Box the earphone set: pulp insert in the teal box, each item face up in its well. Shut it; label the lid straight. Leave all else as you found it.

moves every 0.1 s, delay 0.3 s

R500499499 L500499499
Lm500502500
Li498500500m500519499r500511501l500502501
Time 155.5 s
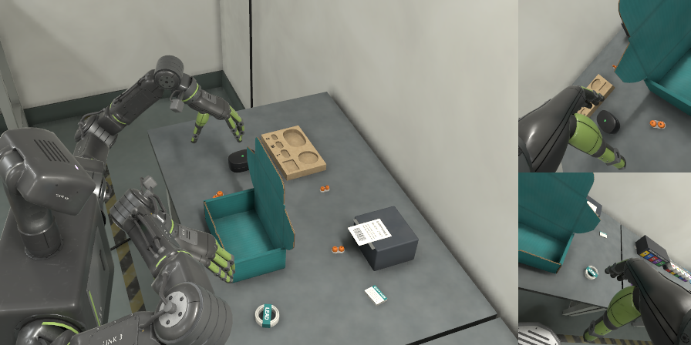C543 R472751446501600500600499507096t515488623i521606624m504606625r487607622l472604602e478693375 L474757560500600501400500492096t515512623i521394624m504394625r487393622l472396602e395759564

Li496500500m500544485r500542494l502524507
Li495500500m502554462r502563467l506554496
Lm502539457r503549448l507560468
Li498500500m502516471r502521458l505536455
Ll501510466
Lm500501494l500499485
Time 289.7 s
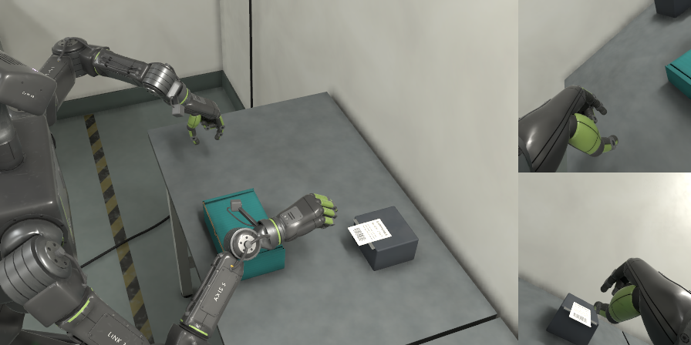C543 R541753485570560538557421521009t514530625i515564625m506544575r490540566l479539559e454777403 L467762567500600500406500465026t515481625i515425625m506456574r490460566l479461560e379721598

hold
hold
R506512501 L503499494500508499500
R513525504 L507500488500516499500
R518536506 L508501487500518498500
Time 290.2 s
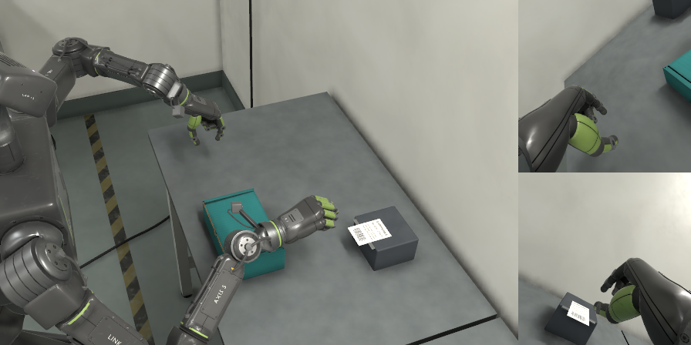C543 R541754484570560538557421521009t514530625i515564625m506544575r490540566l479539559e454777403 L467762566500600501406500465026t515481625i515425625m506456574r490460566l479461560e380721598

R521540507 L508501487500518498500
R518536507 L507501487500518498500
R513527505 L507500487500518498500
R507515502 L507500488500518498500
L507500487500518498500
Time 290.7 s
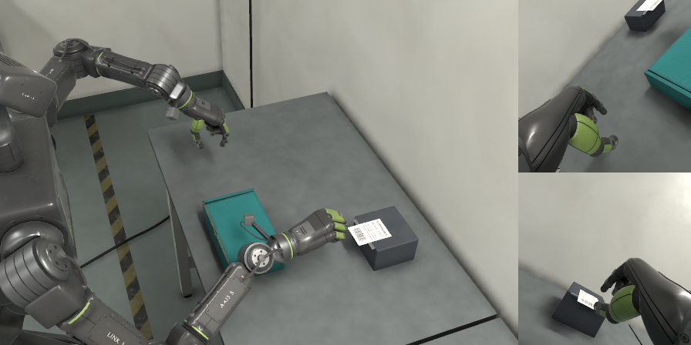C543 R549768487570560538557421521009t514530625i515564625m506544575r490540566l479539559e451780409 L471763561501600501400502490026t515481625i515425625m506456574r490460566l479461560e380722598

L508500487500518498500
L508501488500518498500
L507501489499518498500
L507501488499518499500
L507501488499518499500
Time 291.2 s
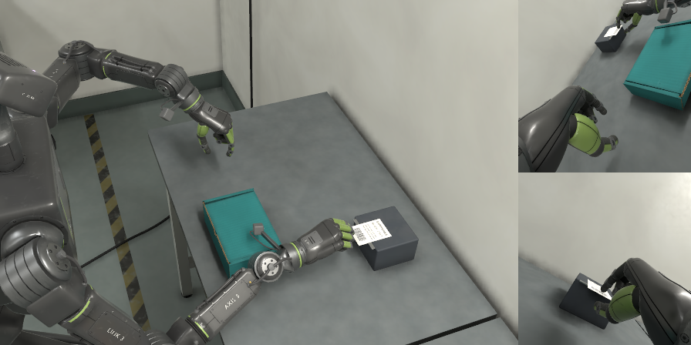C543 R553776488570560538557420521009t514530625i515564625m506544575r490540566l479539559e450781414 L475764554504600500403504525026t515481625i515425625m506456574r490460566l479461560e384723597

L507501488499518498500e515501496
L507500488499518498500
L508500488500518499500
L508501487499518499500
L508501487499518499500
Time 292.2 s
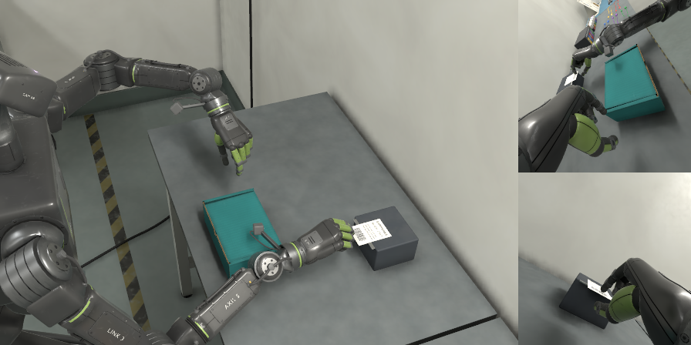C543 R553776488570560538557421521009t514530625i515564625m506544575r490540566l479539559e450781414 L485766541505599491446510583026t515481625i515425625m506456574r490460566l479461560e402729591

hold
hold
hold
L500500500501500500500
hold
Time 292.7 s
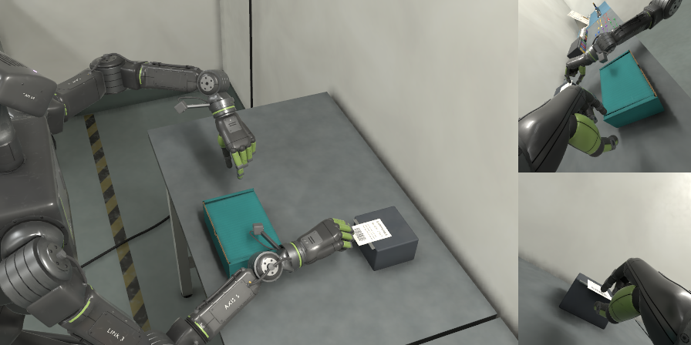C543 R552776488570560538557421521009t514530625i515564625m506544575r490540566l479539559e450781414 L485766540505599490450511586026t515481625i515425625m506456574r490460566l479461560e403729590

hold
L499498499
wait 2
Lt516494500i500489500m499500505r500501501
Lt541473492i502468496m498492530r500500517l500501504
Lt551452477i508445482m497449550r496473548l497492529
Lt534438461i510449475m498405529r493421545l487457544
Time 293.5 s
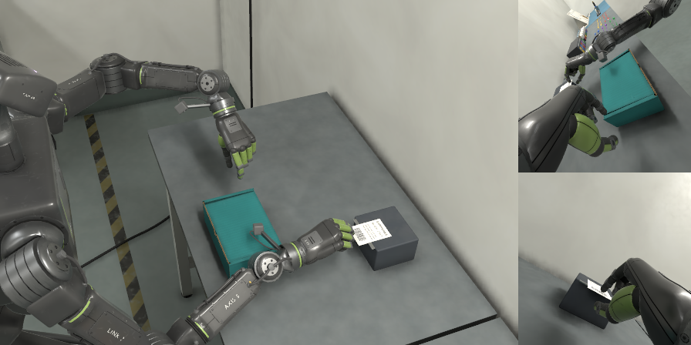C543 R553776488570560538557421521009t514530625i515564625m506544575r490540566l479539559e450781414 L486766540505599491450511586026t516481625i515425625m506456575r490460566l479461560e403729590

Lt502441456i509469479m500408496r493403512l478424523
Lt487462472i505486487r497428482l483432497
Lt493486488i502495495m501484489r500479489l493468488
Lt497500502i501502503m500501501r500498498l498491493
Lt495508511i501514513m500549520r502528515l500505503
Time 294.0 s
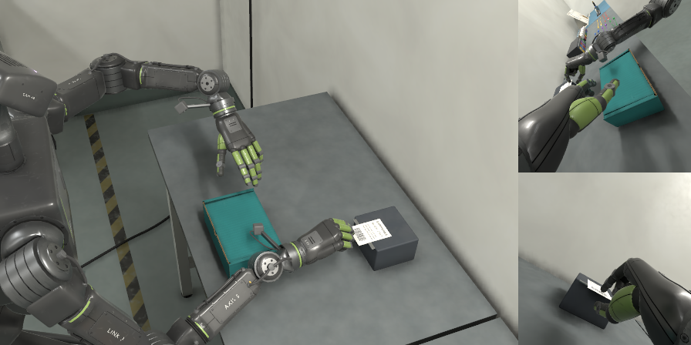C543 R553776488570560538557421521009t514530625i515564625m506544575r490540566l479539559e450781414 L486766540505599491450511586032t567407581i526361601m504360613r483373613l461402603e403729590

Lt487514516i502520517m501596499r505577506l508539512
Lt478518514i502519514m501593456r507594466l518573491
Lt478513508i501518510m501552442r505563441l518565460
Lt485507502m500512464r502520454l517530453
Lt494503501i500508503l505504473
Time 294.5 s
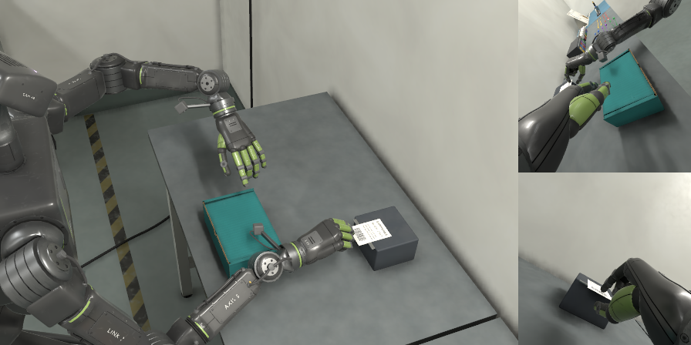C543 R553776488570560538557421521009t514530625i515564625m506544575r490540566l479539559e450781414 L486766540505599491450511586000t552410590i528374613m505432619r487423618l461413604e403729590

Lt499502501m500500494r500500497l500500493
R500499499 Lt500502500m500499495r500499496l500500497
R505499501
R511499503
R513499504
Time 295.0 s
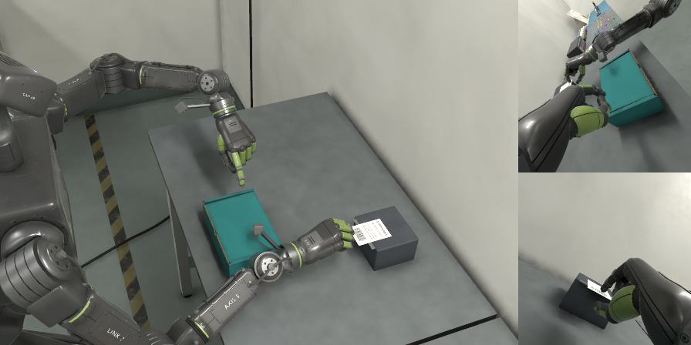C543 R553776488570560538557421521009t514530625i515564625m506544575r490540566l479539559e450781414 L486766540505599491450511586000t533421595i529390621m505460566r490464562l478463556e403729590

R512498503
R507498501
hold
hold
Rt500508499i500496500
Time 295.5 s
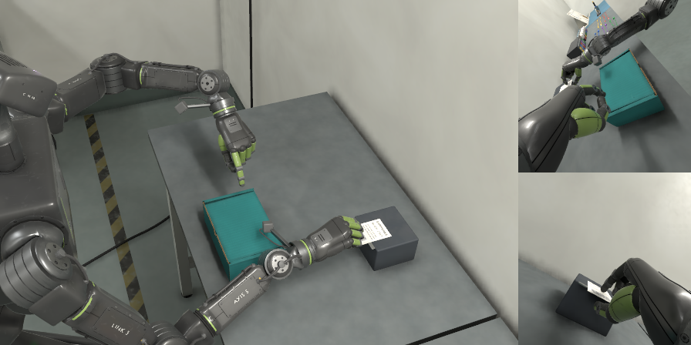C543 R558776490570560538557421521009t514530625i515564625m506544575r490540566l479539559e453779418 L486766540505599491450511586000t533422594i529390621m505460564r490463559l478463554e403729590

hold
Ri501495500
Rt501504500i501495500
Ri500495500
Rt500503500i500495500
Rt500504500i500499500
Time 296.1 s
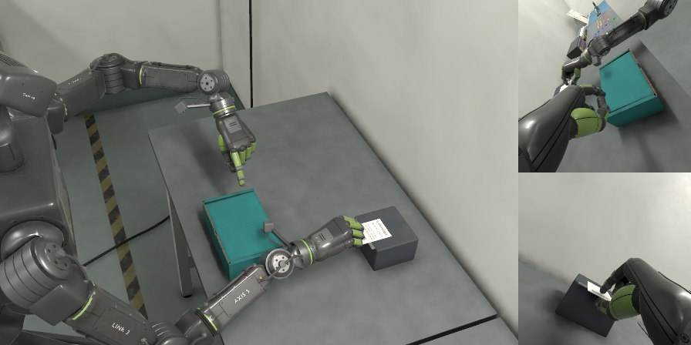C543 R558776490570560538557421521000t515537624i516560625m506544575r490540566l479539559e453779418 L486766540505599491450511586000t533422594i529390621m505460564r490463559l478463554e403729590

hold
Rt501503499i501495499m500500499
Rt501507497i502488496m500500497r500500498l500500499
Rt501511495i503483494r500500497l500500497
Rt501512495m500500497r500500497
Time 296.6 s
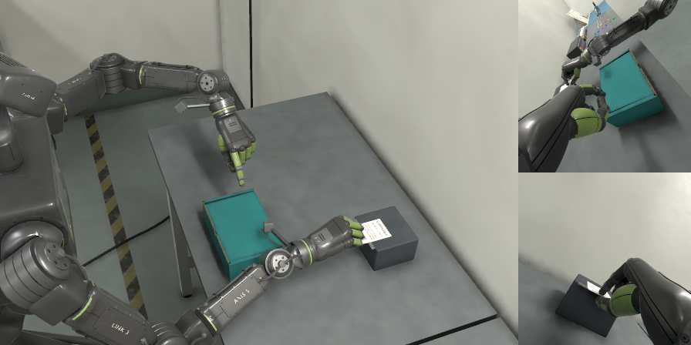C543 R558776490570560538557421521000t515540625i516557626m506544575r490540566l479539559e453779418 L485766540505599491450511586000t533422594i529390621m505460564r490463559l478463554e403729590

R499500499m500500497r500500497l501500497
R500495500i502485494m500500497r500500497
R501488500m500500497r500500497l500500498
R502482501m500500497r500500497l500500498
R501478500m500500497l500500498e514488492
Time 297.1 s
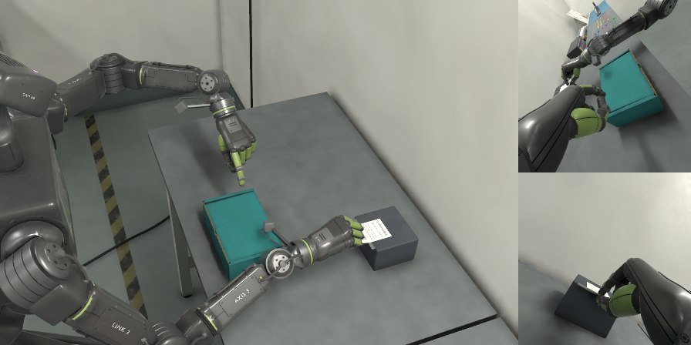C543 R559776490570560539557420521000t516542623i517555626m506544570r490540563l479540556e453779418 L486766540505599491450511586000t533422594i529390621m505460564r490463559l478463554e403729590

R501476499m500500497r500501497l500501498e515487491
R500474499m500500497l500501498e513489493
R492473497e508492491
R482473495t501509497m500501498r500501499l500501499e502497488
R469480498502500499500e491508492
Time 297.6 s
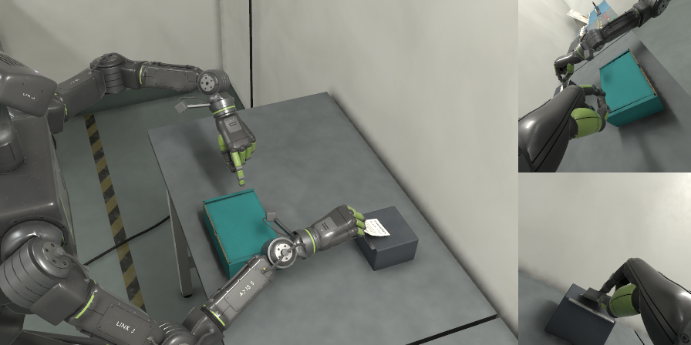C543 R560766491570560538557420521000t515543623i516553625m506544566r490540558l479540553e459774415 L485766540505599491450511586000t533422594i529390621m505460564r490463559l478463554e403729590

R458490502503501499500e480519498
R452496505504502498500r499501499e472524504
R450498507504502498500
R450500508504502498500
R451500508504502498500e471517504
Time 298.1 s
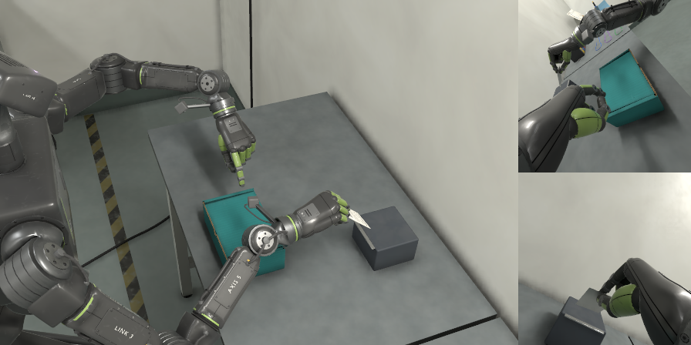C543 R547756490571559539556420519000t515543623i516553625m506545563r490541557l478541551e456776411 L486766540505599491450511586000t533422594i529390621m505460564r490463559l478463554e403729590

R451500508504502498500e479511497
R451501508504502498500e481509497
R451502508504502498500e484507497
R452503507503502498500e488505495
R455507506e488505496
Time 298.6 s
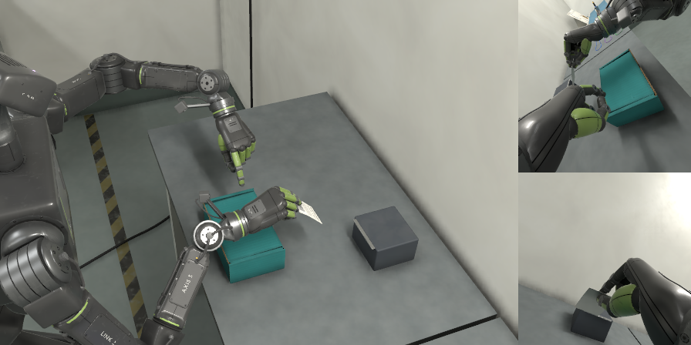C543 R520755495574553541554416511000t515543623i516553625m506545563r490542556l478542551e440787412 L485766540505599491450511586000t533422594i529390621m505460564r490463559l478463554e404729590

R458509506501500500500e481507499
R465509505501500500500e479507502
R473508503
R485504501
R495501500
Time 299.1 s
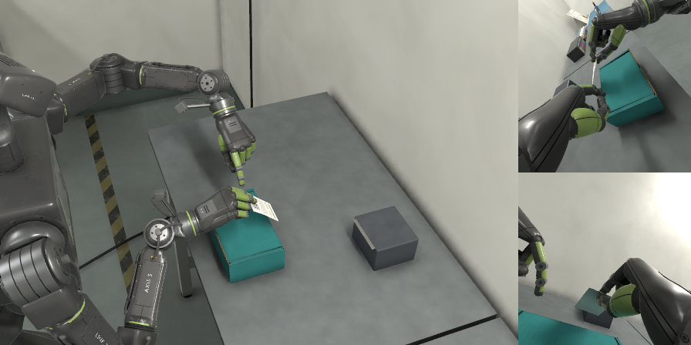C543 R495758499577549541552415505000t515543623i516553625m506545563r490542556l478542551e431791411 L485766540505599491450511586000t533422594i529390621m505460564r490463559l478463554e404729590

hold
hold
hold
hold
R500504498500500497500
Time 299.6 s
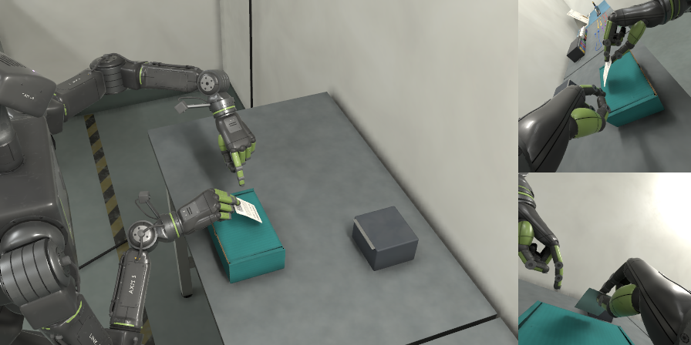C543 R488761500577549541552415505000t515543623i516553625m506545563r490542556l478542551e426792411 L486766540505599491450511586000t533422594i529390621m505460564r490463559l478463554e404729590

R499509498500499495500
R499511498499499496500
R499510498499500499500 L501499497
R497509498499500503500 L507500488
R495508498498500505500 L514501478
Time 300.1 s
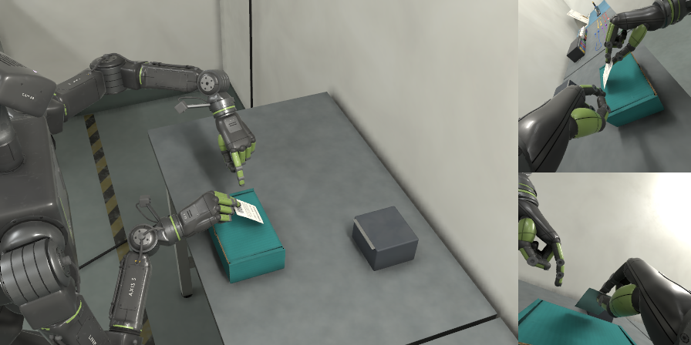C543 R488763500578546542548413505000t515543623i516553625m506545563r490542556l478542551e425792409 L485766540505599491450511586000t533422594i529390621m505460564r490463559l478463554e404729590

R496508497498500507500 L517502469500501499500
R496509497498500508500 L515504465e521501487
R497508498498500507500 L508509468e517501489
R498508499497500507500 L502512475
R499507499497500507500 L499516485
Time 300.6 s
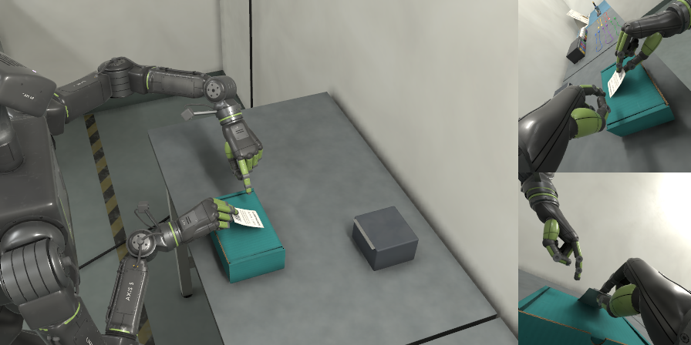C543 R486769500576552540553416508000t515543623i516553625m506545563r490542556l478542551e423793408 L491767532505599491451511586000t533422594i529390621m505460564r490463559l478463554e411730586

R499506499498500506500 L499517494
R499503500499500504500 L499515499
L499511500
L499508499
L499508499
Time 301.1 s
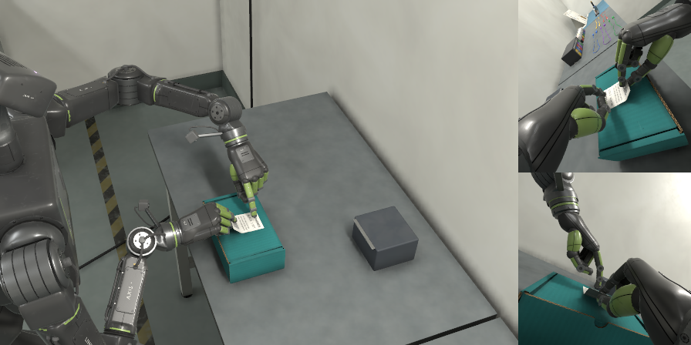C543 R485774499568563537564424512000t515543623i516553625m506545563r490542556l478542551e422793409 L493775521506599491451511587000t533422594i529390621m505460564r490463559l478463554e415733583

hold
L498506499
L496505498
L493505496i499502502
L491505495i500503502
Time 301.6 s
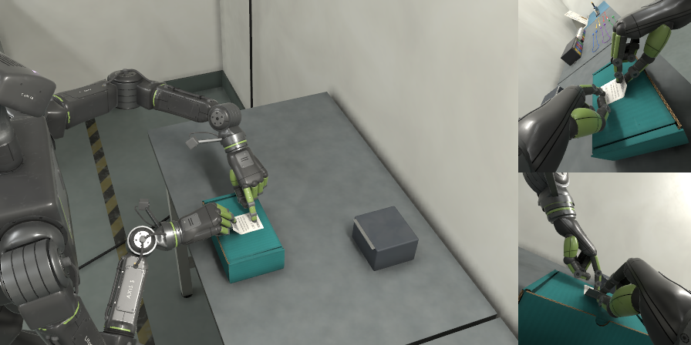C543 R485774499567564537565425512000t515543623i516553625m506545563r490542556l478542551e422793409 L493778521507599489451513586000t533422594i529388620m505460564r490463559l478463554e415735583

L489505495i501504502
L489505495i502503501
L489505496i503504502
Li503506502
hold
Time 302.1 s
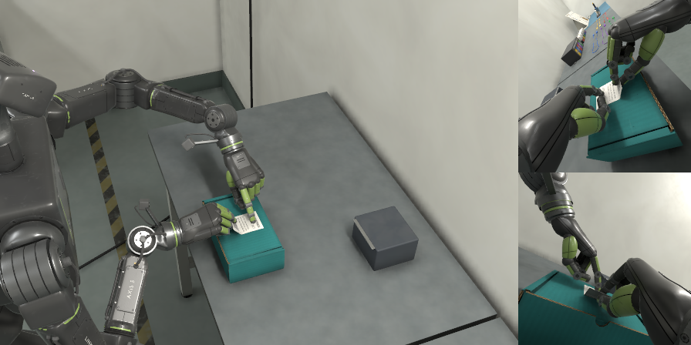C543 R485774499567564537565425512000t515543623i516553625m506545563r490542556l478542551e422793409 L491779520507599489451514586000t533422594i526386620m505460564r490463559l478463554e413736584

Li504509503
Li504510504
Rt502507498i502489496r500501500 Li504511504
Rt501502499i501496499 L496504498i504512504
Rt500499500i500501500r500499500 Li504513504
Rt500497500i500503500r500499500 Li503513504
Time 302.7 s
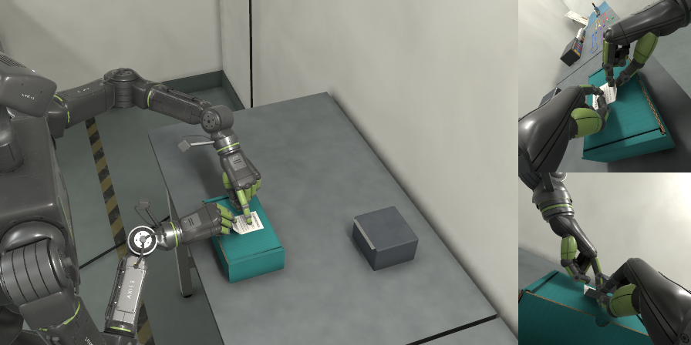C543 R485774499567564537565425512000t515543623i516553625m506545563r490542556l478542551e422793409 L489779520507599489450513586000t533422594i527385619m505460564r490463559l478463554e411736584

Rt500495500i499505500 Li503513504
Rt500492500i499507500m500499505r500500503l500499501 Li502513504
Rt500491501m500499504r500499504l501498505
Rt500492501m500499507r500499507l500499504
Rt501493501m500500504 Li500513505
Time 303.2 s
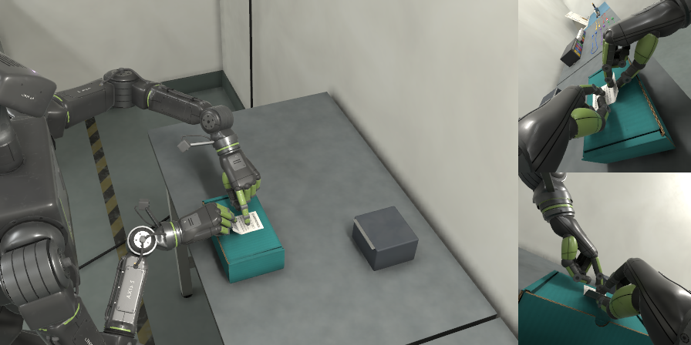C543 R485774499567564537565425512000t515539623i516555625m506545563r490541556l478542551e422793409 L489779519508599489450514586000t533422594i530388620m505460564r490463559l478463554e411736584

R499499499m500501504r500500504l500500502 Li500514505
Rt501493501m500500502
R498499499t501493502m500500502r500500502 Li500514504
R497498499t500493502m500500502l500500502
R495498498 Li500514504
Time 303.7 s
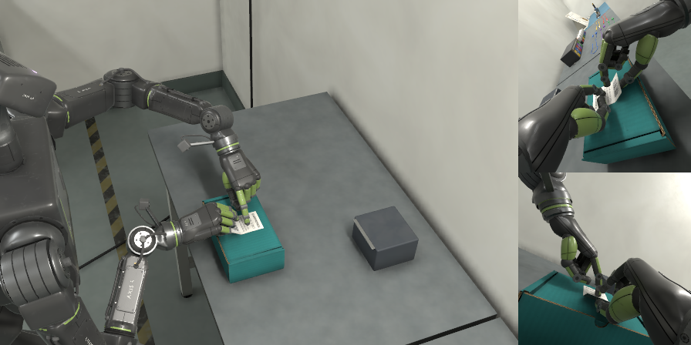C543 R485774499567564537565425512004t515533623i516561625m506544571r490540564l478540556e422793409 L489779519508599488450514586000t533422594i530389621m505460564r490463559l478463554e411736584

R494498498m500500502
R493498498l501500501 Li499514504
R492498497
R488497494499500500500t500496501e497500495
R486496491l500499501 Li497513504
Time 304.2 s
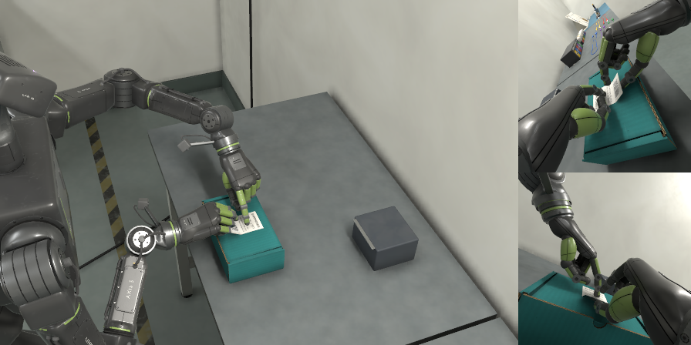C543 R485773499567564537565425512007t515531625i516561625m507544574r490540566l478540559e422793409 L489778519508599488451514586000t533422594i530390621m505460564r490463559l478463554e411736584

R487493483499500500500t499498500 Li497513504
R491491475t499503499 L499506501i494512504
R497491473t500505499 L496506500i496512504
R501492476t500504499 L491506499i495512503
R501495486 L488506498i496511503
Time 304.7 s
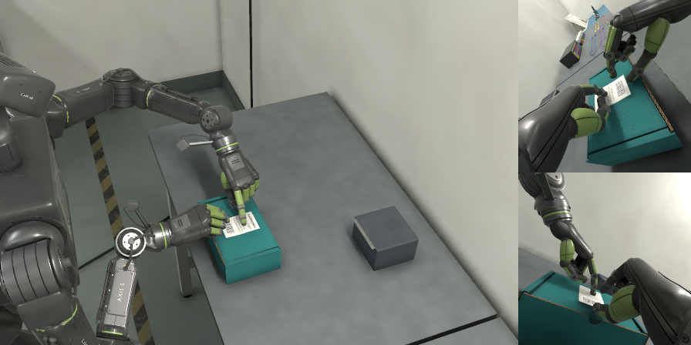C543 R479771495568564536565425513010t515527625i516561625m507544575r490540566l479539560e419793406 L488778519507599488452514586000t533422594i533391622m505460564r490463559l478463554e411736584

L486506497i497511503
L484506497i500511503
R499499500 L483507496i501511503
R499499499500500499500 L484507496i501510503e496497503
L486506496i502509503e497496503
